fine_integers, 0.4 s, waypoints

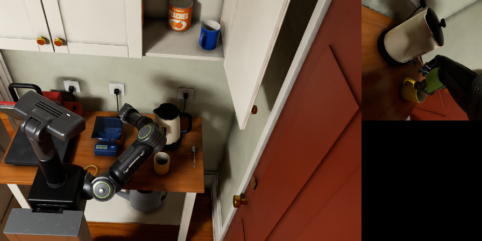R 469 -307 157, -30 -13 -94, 43 -90 -2, 27, tips 16 28 113, 25 70 114, 7 72 114, -12 46 64, -26 44 58. Camera -543 -367 1444, 66 -5 -75, 1 -100 8
46873,-30685,15687,29653,6816,-5039,2676,1631,2824,11280,2545,7047,11376,651,7192,11413,-1203,4597,6408,-2631,4404,5793

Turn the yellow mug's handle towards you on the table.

45965,-31921,15569,29751,5721,-5251,2728,1637,2788,11286,2559,7173,11386,649,7215,11418,-1203,4567,6388,-2570,4412,5754
